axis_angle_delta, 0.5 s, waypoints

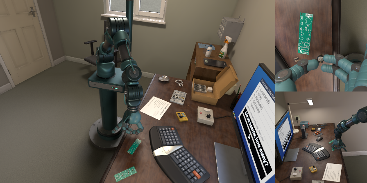R 583 369 33, 17 4 -98, -15 -99 -6, 6, tips 0 -15 129, 35 94 136, 12 12 131, -12 7 130, -35 94 136. Camera 1129 476 699, -81 -13 -57, -21 98 6

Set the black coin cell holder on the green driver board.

position: 7.1 1.8 -0.9; rotation: -0.22 0.86 0.46 7.1; gripper: 0.2; thumb: 0.0 0.1 -0.2; index: 0.0 0.0 0.0; middle: 0.0 -0.3 -0.1; ring: 0.0 0.0 0.0; little: 0.0 0.0 0.0
